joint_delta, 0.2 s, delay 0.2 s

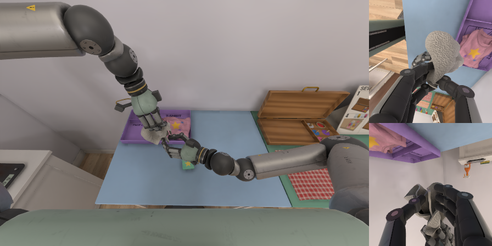R joints 60 47 -113 137 30 -27 -47, 399 67 984, 50 84 -21, -86 51 0, 19, tips 0 -19 145, 23 16 147, 0 17 147, -23 16 147. L joints 123 41 -105 123 -66 35 3, 406 95 1085, -15 -27 -95, 98 5 -17, 4, tips 0 15 143, 23 2 146, 0 -6 148, -23 9 141. Torso joints 731. Base. Head 0 52. Camera 130 0 1451, 62 0 -79, 0 -100 0

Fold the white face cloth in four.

R502494503496497497505499t500499500i500501500m500499499r500501500 L500500500500500500499497t500481490i500512494m500518491r500501498 B500500500
